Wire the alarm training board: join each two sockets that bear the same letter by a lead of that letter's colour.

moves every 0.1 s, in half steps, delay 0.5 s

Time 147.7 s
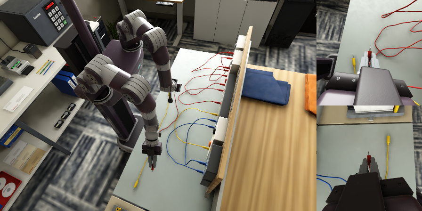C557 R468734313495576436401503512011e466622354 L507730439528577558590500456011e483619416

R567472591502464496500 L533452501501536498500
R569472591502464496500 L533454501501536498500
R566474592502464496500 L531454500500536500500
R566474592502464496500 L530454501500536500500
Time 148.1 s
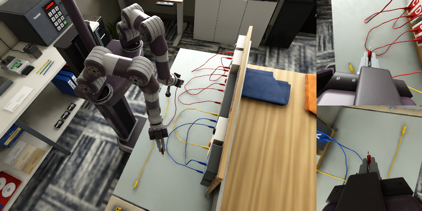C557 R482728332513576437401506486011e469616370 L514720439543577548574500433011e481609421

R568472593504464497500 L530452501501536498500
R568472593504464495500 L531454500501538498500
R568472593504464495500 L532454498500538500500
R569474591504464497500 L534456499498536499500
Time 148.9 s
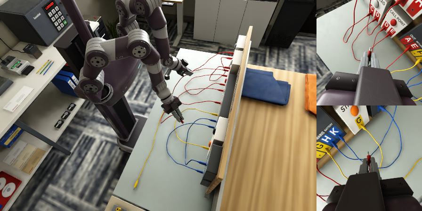C557 R509717370545576454421511440011e468607395 L528701439561577519529500404011e480591439

R586524571504474497500 L566492483500538500500
R584530565504476497500 L577504479500536500500
R584532561505476498500 L585514477498532499500
R580528546504480497500 L581518475498526499500
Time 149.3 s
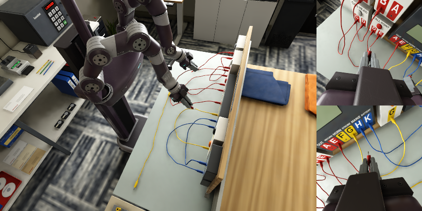C557 R524713389556576468438513423011e468605402 L536693439564577501502500400011e479584450

R571522523503486499500 L567516477500518500500
R554514504 L548510479
R536506495 L528504483499502497500
R519502494 L515500487
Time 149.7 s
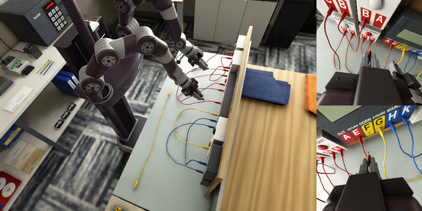C557 R542718404562576480453515413011e474614407 L551691436562577485476500403011e485586457

R510500494 L506498492
R504498495 L503498495
R502498496 L502498496
hold
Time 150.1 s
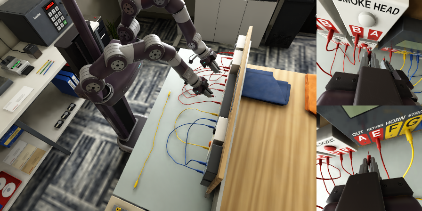C557 R557723410564576488462517409011e480624407 L566695432559577476463500407011e494594457

R499498497
hold
hold
L498498499
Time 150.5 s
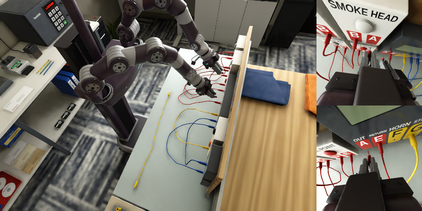C557 R561723409564576488463517409011e481626406 L569696430560576476463500407011e496595456

hold
R496498498
R495498496
hold
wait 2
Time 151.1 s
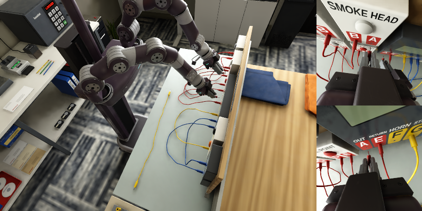C557 R561723409564576488463517409011e481627406 L569696430560576476463500407011e496596456

R502498501 L500498496
R506498501 L503500493
R512498499 L508500493
R512500495 L511498492
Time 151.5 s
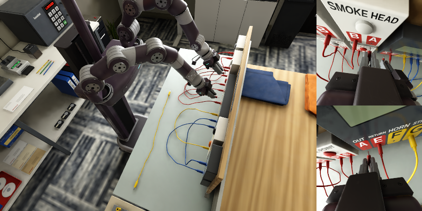C557 R561723409564576488463517409011e481626405 L569696430560576476463500407011e496596456

R512498493 L512496493
R512498493 L512496493
R511496492 L510498494
R515496492 L509498495
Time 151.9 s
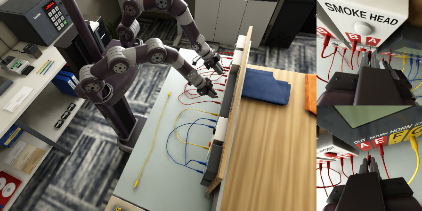C557 R562723409564576488463517409011e482627406 L570696429560576476463500407011e496596456

hold
L506498496
hold
hold
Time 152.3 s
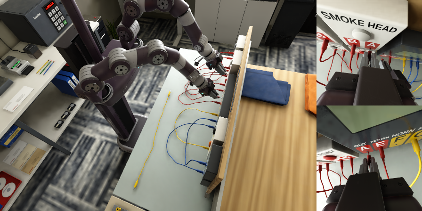C557 R565724408564576489463517409011e483629405 L573696428560577476463500407011e498597455

R506494496
R500494500
R496496503
R494496504
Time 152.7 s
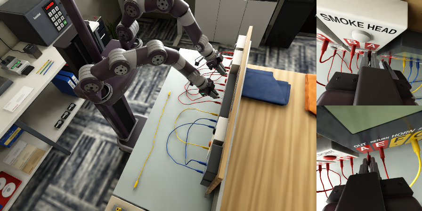C557 R565724408563577489463517409011e483629404 L573696428559577476463500407011e499598455

R491498505
hold
R498498499
R504496495
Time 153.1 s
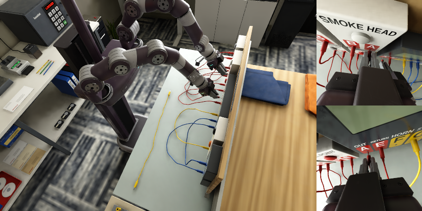C557 R565723408564576488463517409011e483628405 L574696427560577476462500407011e499598455

R508496493
R510498494
R506498496
hold
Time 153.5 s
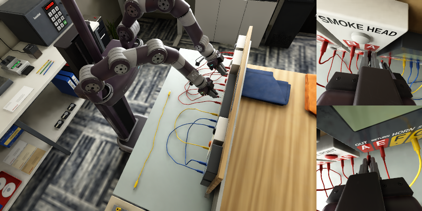C557 R564723409564576488463517409011e482628405 L574696427559577476462500407011e499598455

hold
hold
R512498493 L510498494
R523500489 L520498490
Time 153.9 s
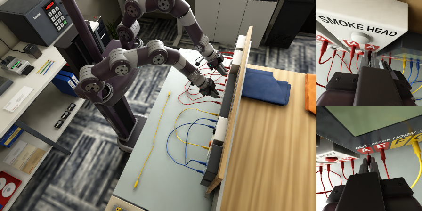C557 R566723408564576488463517409011e483629405 L574696427560577476463500407011e499598455

R528500487 L528500487
R529500485 L531500486
R526500488 L528498489
hold
L528500489
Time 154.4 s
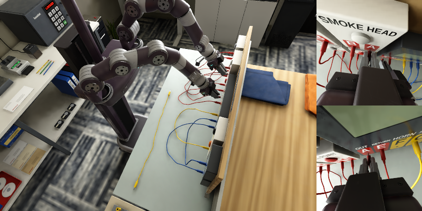C557 R567723408564576488463517409011e483629404 L575696427559577476463500407011e499598455

R525504490 L526504488
R520502492 L522502491
R514500494 L514500494
R508500497 L509500495
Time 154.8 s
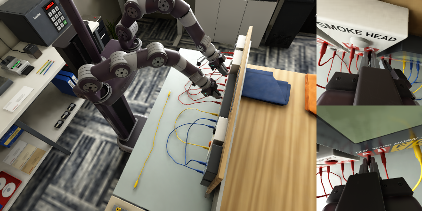C557 R568723407564576489464518409011e485632403 L576696427558578477463500407011e501600454

R503498499 L503500499
R498498499 L498498499
R496498500 L496498500
R496498500
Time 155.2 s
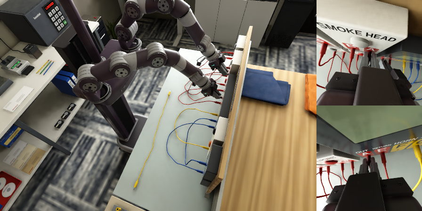C557 R568723407564576489464518409011e485632403 L576696427559578477463500407011e501600454

hold
hold
hold
hold
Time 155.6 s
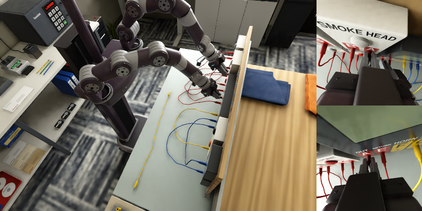C557 R568723407564576489463518409011e484630404 L576696427559577476463500407011e499599454

L492498498
hold
hold
R496498500500500500512 L491498500499502502512
hold
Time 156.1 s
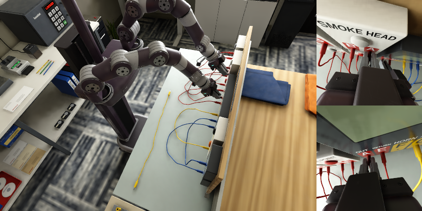C557 R568723407565576488463517409011e484630404 L576696427560576476463500407011e499598455

L494496499500500500500
hold
R496498498
R491492500 L494494499
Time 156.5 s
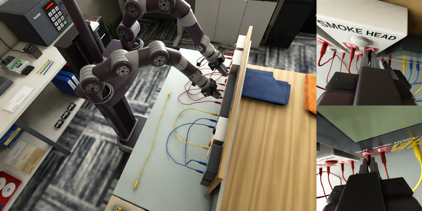C557 R568723407565575488463517409011e484630404 L576696427560576476463500407011e499598455

R484482501 L486484502
R470466503 L474470507
R453456501498500499500 L463460513
R430460488497506501500 L441462516500492500500e457460510
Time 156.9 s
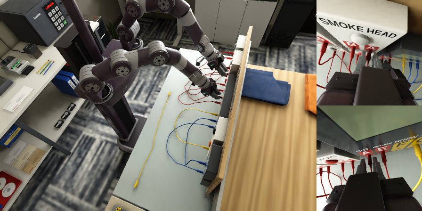C557 R568723408564576488463517409023e484630404 L575696427560576475462499407023e499598455

R411470468497514501500 L422470518500484500500e447460503
R398482453497520501500 L410478521502480501500e445460500
R396488445497522501500 L405486523502476501500
R394490444496522503500 L400494523502472501500
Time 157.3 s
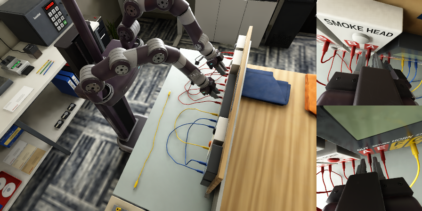C557 R565720408564576488463517409023e482625405 L573693428560576475462499407023e496595456

R394492444496522503500 L403500522502468501500
R397494441496524503500 L411510519502466501500
R401496434496526503500 L418518513499466502500
R405500425496530503500 L429524508499464502500
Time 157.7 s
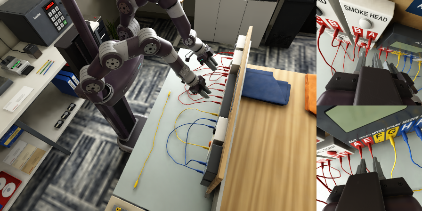C557 R548714403563576481455516412023e475612405 L558686432562576481471499404023e485586457

R408506420496532503500 L439530506502464501500
R414510411496536503500 L445534502502464501500
R418512407496538503500 L451538501502464501500
R420514408496538505500 L453538500500464500500
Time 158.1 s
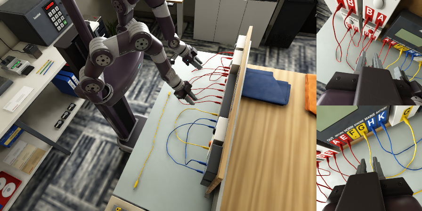C557 R526712391558576471442513420023e469605403 L538686436565576495493500400023e476580454

R422514409496538505500 L455540500500464500500
R422514409496540503500 L458540500500464500500
R420514408496540503500 L458540500500466500500
R420516408497538505500 L457538497499466502500
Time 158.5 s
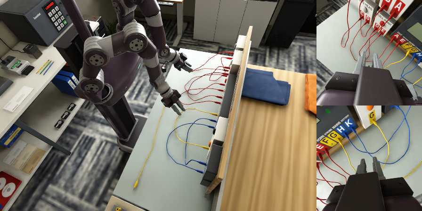C557 R508714375549576458425511434023e466603397 L525692437563577512519500402023e473583444

R422514409497538505500 L457538497499464502500
R421514411498538504500 L456540499500464500500
R421514411498538504500 L458540500500466500500
R421514411498540504500 L458540500499466502500
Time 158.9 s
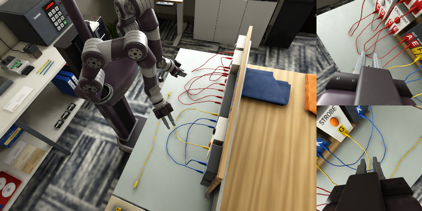C557 R492717355533577445410508457023e467605388 L516701437558576529544500410023e473590432

R422514413498540504500 L456540499499464502500
R422514413498538504500 L458540500500464500500
R422514413499538506500 L459540498498464499500
R423516416499538506500 L460542500497466501500
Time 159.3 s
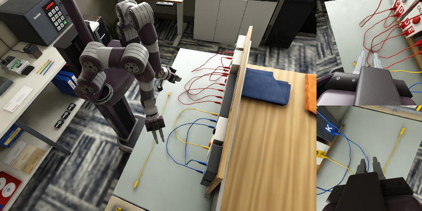C557 R476720336515577438402505483023e466608373 L508710436549576543566500425023e472598422

R428518420500536504500 L461544503499468502500
R440526435499528502500 L469548505499472502500
R457534452499520502500 L477550507499478502500
R476532473 L487540509498488499500
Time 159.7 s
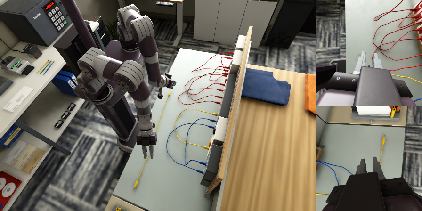C557 R460724317496577436401503510023e461611355 L499718436536576554583500444023e471607415

R488524488 L496526509498496499500
R495514497 L498516508
R497508501 L499510506
R497504501 L500504504
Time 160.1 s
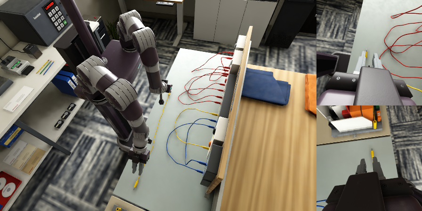C557 R446729300479577440406500533023e454616340 L491728435522576561594500465023e472616410

R497502501 L501502503
R499500502
R499500502
hold
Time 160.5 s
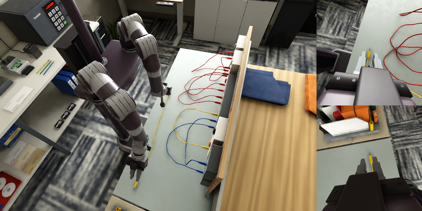C557 R443734295476577441407500537023e453622336 L490735436519577562596500471023e474623409

hold
hold
hold
hold
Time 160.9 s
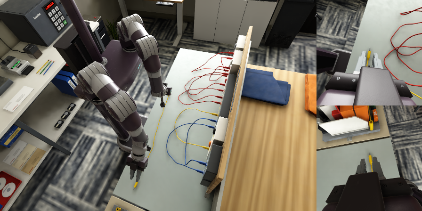C557 R443735295476577441407500537023e453623335 L490736436519577561596500471023e474624409

R502498505 L503500504
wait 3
R497504501 L500506504
R496512500 L502514505
R495526496 L503528508500502500500
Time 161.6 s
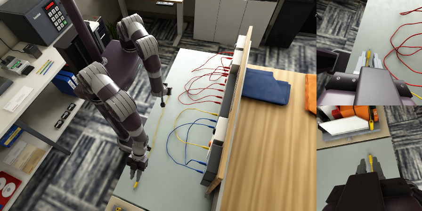C557 R443736295476577441407500537023e453623335 L490736437519577561596500471023e474624409

R495536493 L505538509
R493544492 L505544509500502500500
R495542493 L505542509
R495530496 L502532510
R496518498 L501520507
